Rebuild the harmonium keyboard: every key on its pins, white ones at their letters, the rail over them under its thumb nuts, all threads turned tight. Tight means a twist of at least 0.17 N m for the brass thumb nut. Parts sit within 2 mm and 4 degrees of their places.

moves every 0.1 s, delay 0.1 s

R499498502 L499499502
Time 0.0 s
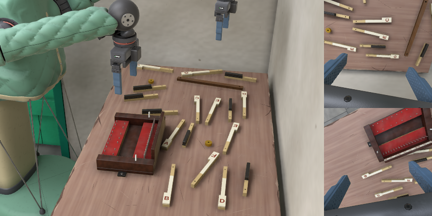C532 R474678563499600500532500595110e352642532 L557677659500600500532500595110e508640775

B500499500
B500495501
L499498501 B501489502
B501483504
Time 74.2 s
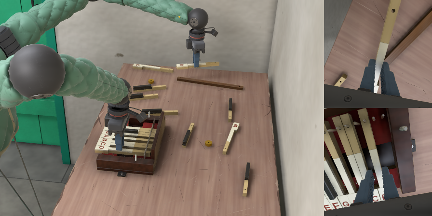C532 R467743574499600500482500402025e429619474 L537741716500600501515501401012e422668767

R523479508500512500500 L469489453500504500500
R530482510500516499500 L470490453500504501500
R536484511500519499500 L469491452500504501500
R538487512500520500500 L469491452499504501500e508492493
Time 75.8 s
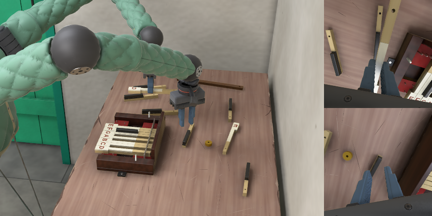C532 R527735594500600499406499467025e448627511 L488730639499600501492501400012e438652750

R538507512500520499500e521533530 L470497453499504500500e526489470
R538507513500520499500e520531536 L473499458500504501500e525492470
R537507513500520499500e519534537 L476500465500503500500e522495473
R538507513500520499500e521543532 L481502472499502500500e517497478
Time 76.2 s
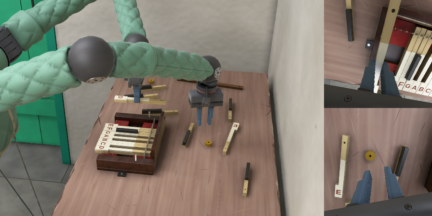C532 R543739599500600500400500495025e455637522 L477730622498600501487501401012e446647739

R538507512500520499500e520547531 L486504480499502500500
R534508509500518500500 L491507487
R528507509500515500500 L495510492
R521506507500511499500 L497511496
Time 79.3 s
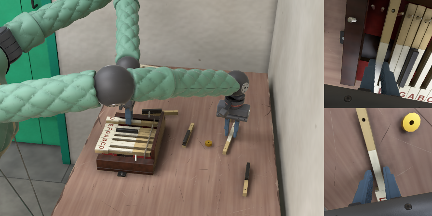C532 R565755606500600500406500534012e464663536 L472747614499600500485500401012e454653732

L498505499
L499504499500500499500e503503497
L499502499
hold
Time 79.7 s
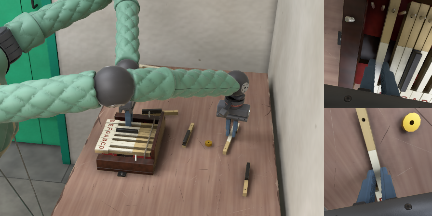C532 R565755606500600500406500534011e464663536 L472749614500600500485500401012e454653732

hold
hold
R498490499 L499499499500500500510
R497480499 L499499499500500500505
R494470497500498500500
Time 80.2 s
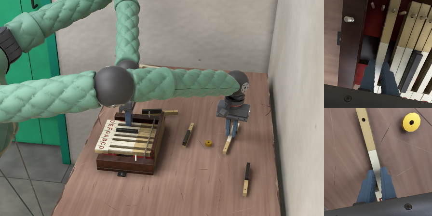C532 R565754606500600500406500533011e463661535 L472750614500600500485500401020e454653732

R488468495500495500500 L498498499
R482469492500491500500
R475474490500488500500 L499497499
R468478487500484500500 L499491499
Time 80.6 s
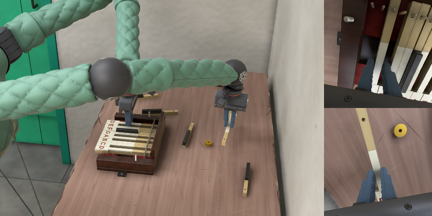C532 R558741603500600500403500523011e460651528 L472749614500600500485500401017e454653732

R461480485500481500500 L499483500500500500508
R458482483500480500500 L500476506
R458484483500479501500 L501473514
R458487484500479501500 L502476524500501500500e481498523
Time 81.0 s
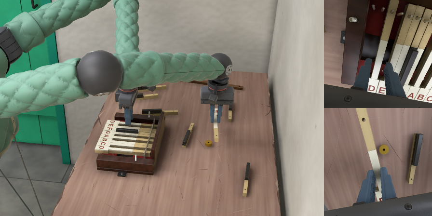C532 R545735598501600500400501499011e455640512 L472742616500600500485500401025e450651736

R459489484500480501500 L504483533e477502528
R458489483500480500500 L506487544501502500500
R459490483500480501500 L506491551
R460492484500480501500 L507494555500502500500
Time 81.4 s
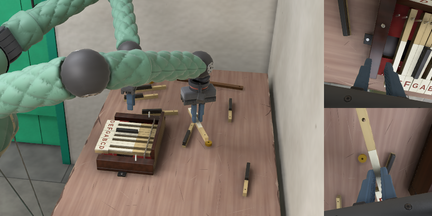C532 R528731592501600500405501470011e448634498 L474736631500600500483500402025e438653751

R459492483500479501500 L507496557500502500500e460521540
R458494483500479500500 L507498557e460520536
R459494483501480500500 L507499555501502499500e463521530
R459495483500480501500 L507501555e463523528
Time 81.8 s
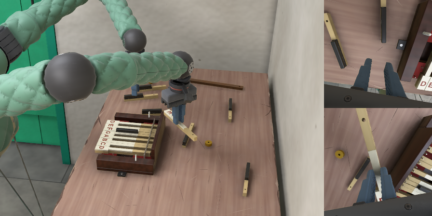C532 R511728585500600500417500444011e442631485 L477735654500600499480499402025e420662767

R459496483500480501500e488500476 L507502557501502500500e462524527
R459497484500480501500e488500477 L507503556501502500500e464524523
R460497483500480500500 L507504555501502500500e467525520
R459497483500480500500 L507504555501502500500e468522517
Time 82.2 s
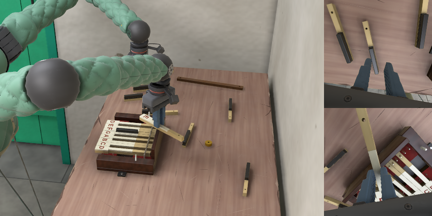C532 R495727579500600501437500422011e434629473 L481737678500600500477500403025e402673779

R459498483500480501500 L507504555e469522515
R459500483500479501500 L507504556500502500500e471521512
R460500484500480501500 L507504555
R464502486500482500500 L508505556501502500500
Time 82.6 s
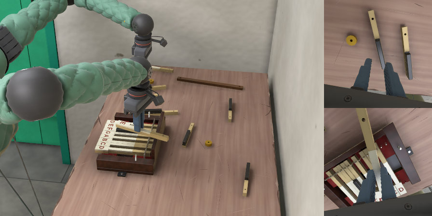C532 R476727572499600500466500406011e428630462 L484739704499600499475499403025e387682785

R469503488500485500500 L507505556501502499500
R476504490500488501500 L507505557501502499500
R482506492500492501500 L507504555500502500500
R489509495500495500500 L507504549
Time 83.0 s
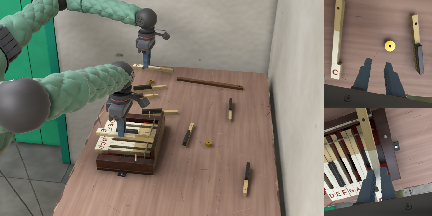C532 R467729568499600500482500402011e424632456 L487742724500600499472499404025e377690788

R493512497500497500500 L505505540501501500500
R496513498 L504504531
R498511499 L502503522501501500500
R499508499 L501503514
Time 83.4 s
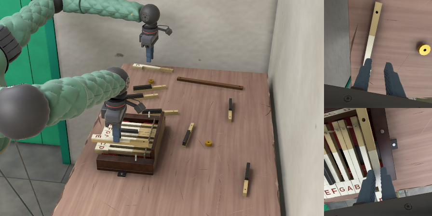C532 R464734567499600500485500401011e425635455 L490744740499600500471499404025e373692789

R499505499 L500502508
R499502499 L499502503
L499501500500500499500
hold
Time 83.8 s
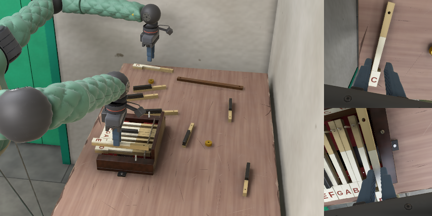C532 R464736567499600500485500401011e426635455 L490746744499600500470500405025e372692789

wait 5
R499499500
hold
R499499499
hold
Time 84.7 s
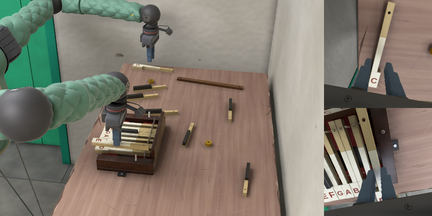C532 R465736567499600500485500401011e426635456 L490746744500600500470500405025e372692789

R499499499 L499499499
R499501499 L499502499
R499504499e505502505 L499506499
R499508499 L500510499
R499509499 L500513499
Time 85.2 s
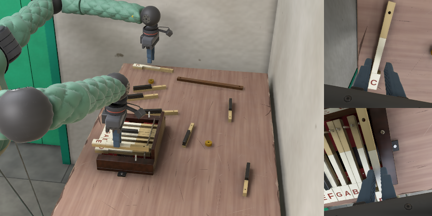C532 R465738567499600500485500401011e426636456 L490749743500600500470500405025e372692789

R499509499 L499512500
R499508499 L499510499
R499507499 L499507499
R499506499 L499505499
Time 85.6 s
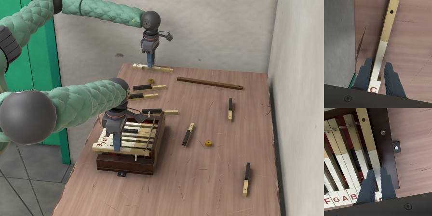C532 R465742567499600500485500401011e428638456 L490754743500600500470500405025e372693789

R499506499
R499506499 L499500499500500500482
R499506500
R499505500500501499500
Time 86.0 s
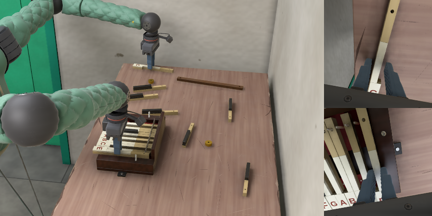C532 R465745567499600500485500401011e429639457 L490756743500600500470500405014e372692789

R499504500
R498503499
R498502499
R499501499
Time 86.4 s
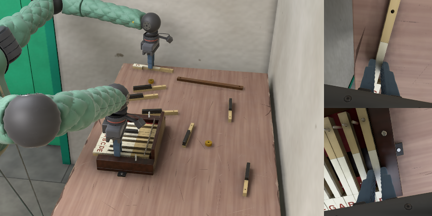C532 R465747567500600500485500401011e430640457 L490756743500600500470500405011e372692789

hold
hold
R499499499
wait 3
R499499499500500500510 L499489500
R499499499500500500505 L499480499
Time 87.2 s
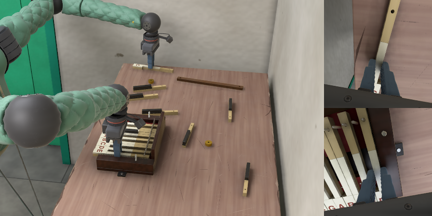C532 R465747567499600500485500401018e430640457 L490755743500600500470500405011e372692789

L498472493
L497469485500499500500
L496470475
R499498500 L494474467501499500500
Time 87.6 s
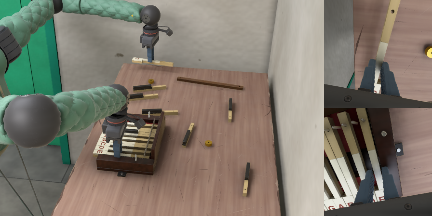C532 R465747567499600500485500401016e430640457 L490743738500600500471500404011e374691789

R499494500 L493479457
R499488500 L492482450500498501500
R503482500500498499500 L491484446
R508479501500495499500 L491486445499498500500
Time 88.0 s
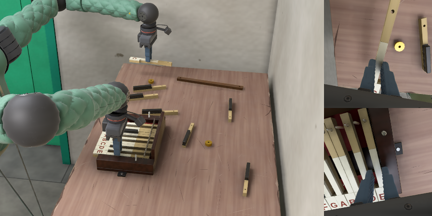C532 R465743567500600500486500401016e428639457 L487736719499600501473501404011e381687787

R514480504500492500500 L491488446499498500500e530483490
R519482506500488500500 L492489446500498500500e533480489
R525484507500484500500 L492490446e534479488
R530485508500482500500 L491491446500499500500
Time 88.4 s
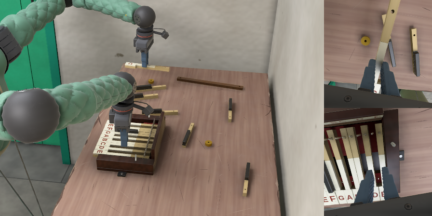C532 R473736569500600500502500400016e430638459 L484732697500600501475501403011e392680783

R533486510500480500500 L491491445499498500500
R532488510500480500500e516507518 L491492446499498501500
R533489510500480499500 L492493446500498500500e541479479
R533490510500480499500 L491493445500498500500e542477476
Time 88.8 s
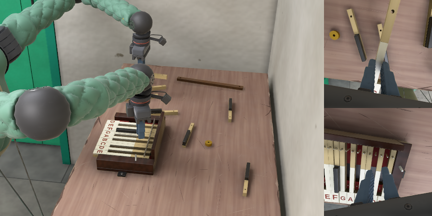C532 R487731574499600499530500405016e435639465 L481730675499600501478500402011e407673777

R533492509500480499500 L491494445e542478474
R532493509501480500500 L491495446499498500500e542481471
R532493509500480500500 L491495446e542481469
R533494510500480499500 L491496445500498500500e544480465
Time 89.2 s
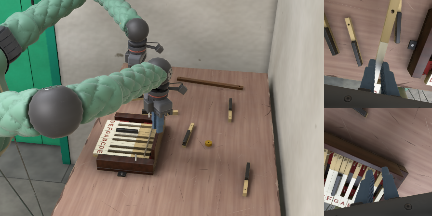C532 R501729578499600500556500417016e440643471 L477728653499600500481500402011e423663766

R532495511500480499500 L492497446e543481463
R532495510501481499500 L492498447500498501500e542485461
R533495510500480499500 L492499451e538489463
R533496509500480499500 L493501459499499500500e530491468
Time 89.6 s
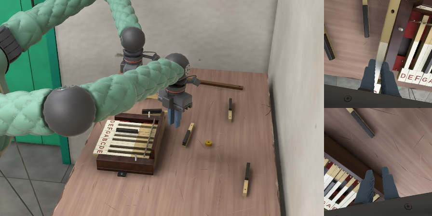C532 R515727582500600500577500436016e446647479 L475728632498600501483501401011e439656750

R533496510500480500500 L494502469
R532496510500480500500 L495504477499499500500
R528496508500483499500 L497508486500499500500
R524497507500485499500 L498511491
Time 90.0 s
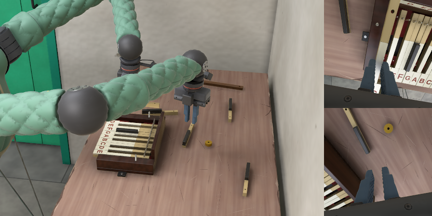C532 R529726586500600499591500459016e452651487 L473731622498600500484500401011e446654742

R518498505500489499500 L498512496
R512497504500492499500 L498510498
R507496502501495499500 L498507499
R504497500501497500500 L499505499
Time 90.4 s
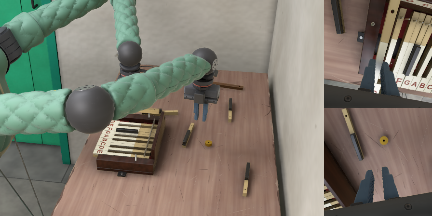C532 R535726588500600500596500471016e454654491 L473736621498600500484500401011e448656741

hold
R500499499
hold
hold
L498500500
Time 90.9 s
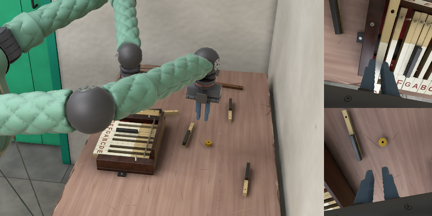C532 R536726588500600500596500472016e454654492 L473736621498600500484500401011e448657741

L498503500
L498507500
L499509500
L499509499
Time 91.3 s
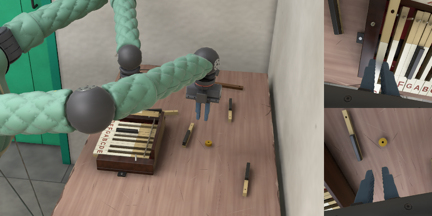C532 R536726588500600500596500472016e454654492 L473739621498600500484500401011e448658741

L499508499e504504498
L498507499
L498506499
L498506499
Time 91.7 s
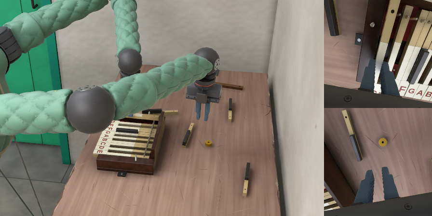C532 R536726588500600500596500472016e454654492 L473743621499600500484500401011e449659741

L499506499
L499505499500500500500
L499505499
L499503499500499499500
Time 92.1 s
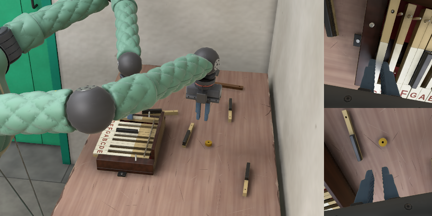C532 R536726588500600500596500472016e454654492 L473746621499600500484500401011e450660741

L498502499
L498501499
hold
hold
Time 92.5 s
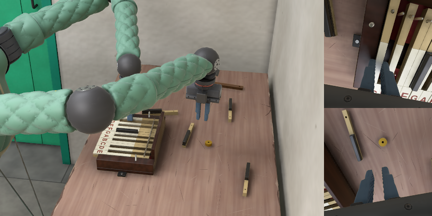C532 R536726588500600500596500472016e454654492 L473747621499600500485500401011e450661740

L499499499
hold
hold
L499498499500500500510
L499498499500500500505
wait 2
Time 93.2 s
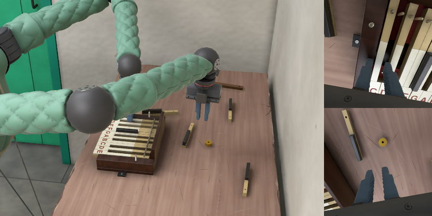C532 R536726588500600500596500472016e454654492 L473747621499600500485500401021e450661740

hold
hold
L499498500
L499490499
L499483500500500499506
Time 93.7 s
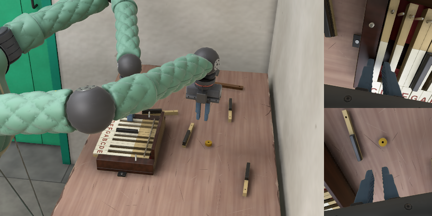C532 R536726588500600500596500472016e454654492 L473746621499600500485500401016e450661741

L499481505500499499500
L499484512500498500500e490497511
L500488522500496500500e484500518
L500491530500494500500e478504525
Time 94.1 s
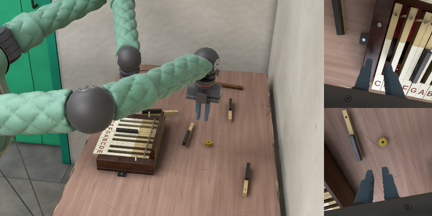C532 R536726588500600500596500472016e454654492 L473740626500600500488500401022e445658746

L500494540500492500500
L501497547500491500500
L501500550500490500500
L501501552501490500500e461517534
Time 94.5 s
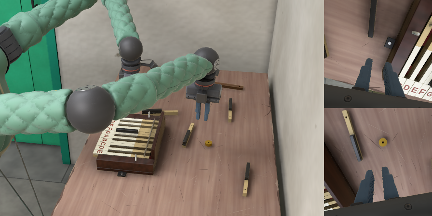C532 R536726588500600500596500472016e454654492 L474739644500600499500499400022e429664761

L501501550501490500500e462516530
L501501548501490500500e464518526
L501503544501491500500e467518523
L501504538500493500500e472515517
